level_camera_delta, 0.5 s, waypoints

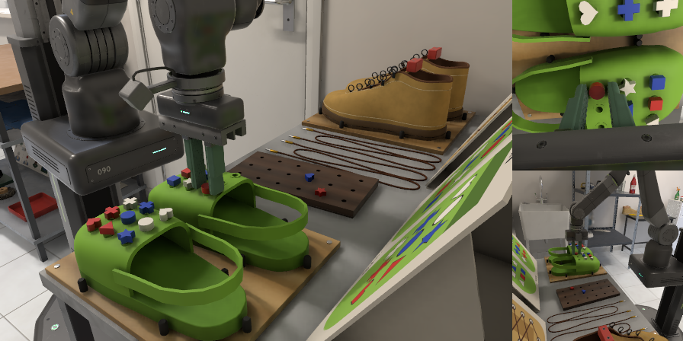R -76 269 506, 0 100 0, -79 0 61, 22. Camera 365, -2 45 89, 100 4 0

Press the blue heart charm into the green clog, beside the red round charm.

R510484509500500500500
